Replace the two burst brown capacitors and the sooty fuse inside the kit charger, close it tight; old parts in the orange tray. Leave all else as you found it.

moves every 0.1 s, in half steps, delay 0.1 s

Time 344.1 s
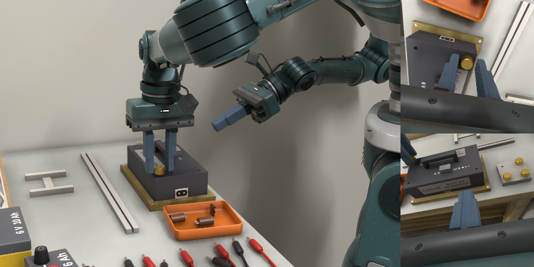C518 R510587543418547466461500592000e612563611 L484594495500600500418500443026e506521426

L500500500501392498500
L500500500500392500500
L500500500500392500500
L500500500501390498500
L500500500501390498500
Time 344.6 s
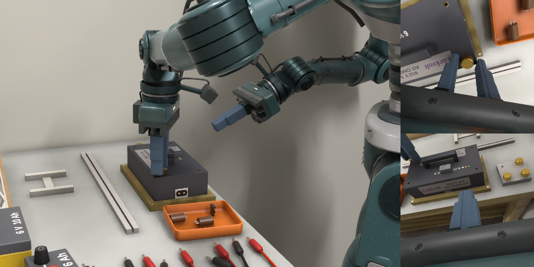C518 R510587543418547466461500592000e612563611 L484594495500600500502500400026e507523425

L500500500498390499500
L500500500498392499500e503508503
L500500500501390498500
L500500500501390498500
L500500500500388500500
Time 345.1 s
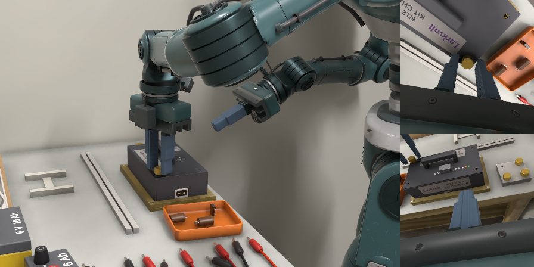C518 R510588543418547466461500592000e612563611 L484594495500600500585500447026e509526425

L500500500500390500500
L500500500501398498500
L500500500501436498500
L500500500500474500500
hold
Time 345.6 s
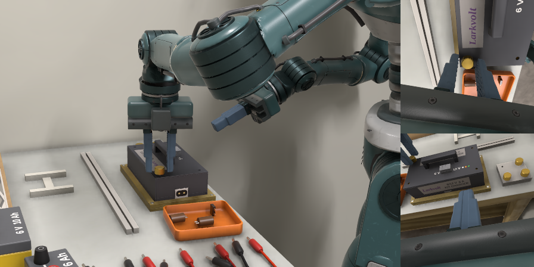C518 R510587543418547466461500592000e612563611 L484594495500600500599500514026e511529425

L500500500500500500484
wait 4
L500500500500500500494
hold
hold
L500500500500544500500e492488501
